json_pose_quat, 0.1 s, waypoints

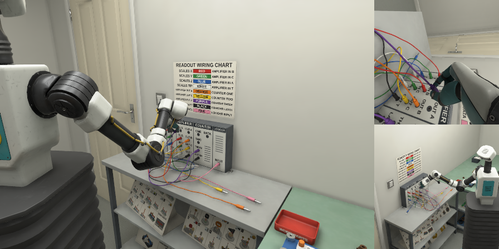R 633 -328 223, 63 -25 -74, 38 93 1, 2, tips 15 35 124, 16 58 126, 7 45 63, -10 43 56, -22 42 51. Base. Camera -531 -563 595, 95 14 -28, 14 -99 -2
{"arm": {"position": [0.633, -0.328, 0.223], "rotation": [0.358, 0.180, 0.914, -0.065], "gripper": 0.002, "thumb": [0.015, 0.035, 0.124], "index": [0.016, 0.058, 0.126], "middle": [0.007, 0.045, 0.063], "ring": [-0.010, 0.043, 0.056], "little": [-0.022, 0.042, 0.051]}, "base": [0.000, 0.000, 0.000]}

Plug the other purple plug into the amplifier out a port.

{"arm": {"position": [0.652, -0.358, 0.198], "rotation": [0.354, 0.236, 0.900, -0.092], "gripper": 0.000, "thumb": [0.017, 0.052, 0.119], "index": [0.019, 0.041, 0.119], "ring": [-0.010, 0.042, 0.056], "little": [-0.021, 0.041, 0.051]}}
